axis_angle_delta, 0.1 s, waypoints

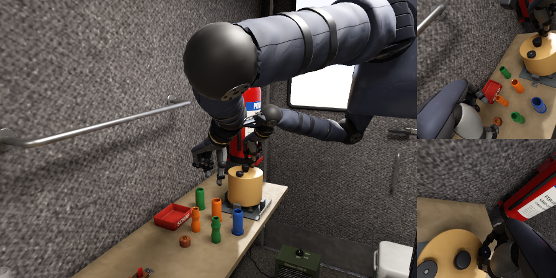R 471 -83 915, 0 1 -100, 82 -58 0, 10, tips 15 29 124, 16 65 125, 6 43 67, -10 40 59, -21 40 54. L 423 223 977, 0 0 -100, -92 39 0, 29, tips 15 -17 124, 15 -77 125, 6 -44 74, -10 -40 66, -21 -39 60. Base. Camera -20 852 1305, 57 -78 -27, -81 -58 -2

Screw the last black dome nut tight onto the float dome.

right position: -0.1 -0.1 0.0; rotation: -0.02 0.01 -1.00 29.6; gripper: 0.0; thumb: 0.0 0.3 -0.1; index: 0.0 -0.3 -0.1; middle: 0.0 0.0 0.0; ring: 0.0 0.0 0.0; little: 0.0 0.0 -0.1
left position: 0.0 0.0 -0.1; rotation: 0.51 -0.13 0.85 0.4; gripper: 2.8; thumb: 0.0 0.0 0.0; index: 0.0 0.0 0.0; middle: 0.0 0.0 0.0; ring: 0.0 0.0 0.0; little: 0.0 0.0 0.0
base: 0.0 0.0 0.0
